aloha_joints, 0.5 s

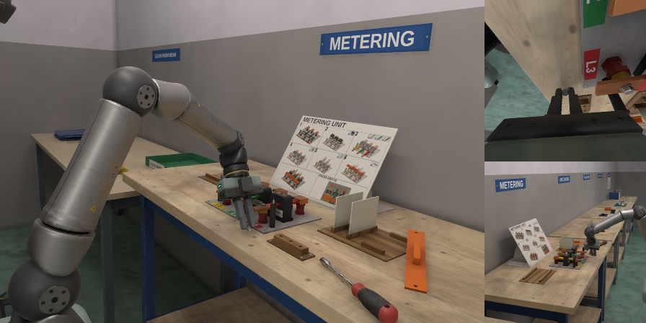R joints -5 21 15 97 -33 79 127, 511 30 29, -6 -50 -87, 99 -11 0, 12. Torso joints 362. Base. Camera -48 -696 385, 58 79 -21, 81 -58 4
[-0.079, 0.364, 0.258, 1.699, -0.570, 1.377, 2.210, 0.11, 0.362, 0.000, 0.000, 0.000]

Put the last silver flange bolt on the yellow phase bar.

[0.001, 0.326, 0.300, 1.494, -0.131, 1.362, 2.219, 0.00, 0.362, 0.000, 0.000, 0.000]
